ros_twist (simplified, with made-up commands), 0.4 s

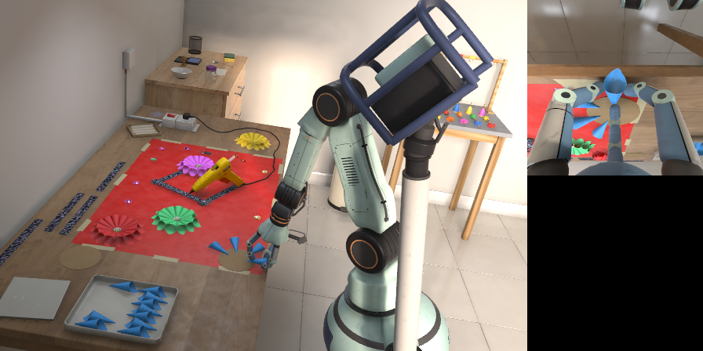R 250 -172 770, 21 0 -98, 48 87 11, 33, tips 0 -25 148, 18 12 146, -24 13 147. Base. Camera 218 1137 1722, 4 -89 -45, -99 -11 13

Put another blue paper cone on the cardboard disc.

twist: {linear: {x: 0.001, y: 0.001, z: 0.041}, angular: {x: 0.00, y: 0.00, z: 0.00}}
gripper: {position: 0.037}
thumb: {thumb_x: 0.000, thumb_y: -0.003, thumb_z: 0.000}
index: {index_x: 0.008, index_y: 0.003, index_z: 0.002}
middle: {middle_x: 0.001, middle_y: 0.000, middle_z: 0.000}
cmd_vel: {linear: {x: 0.000, y: 0.000}, angular: {z: 0.000}}
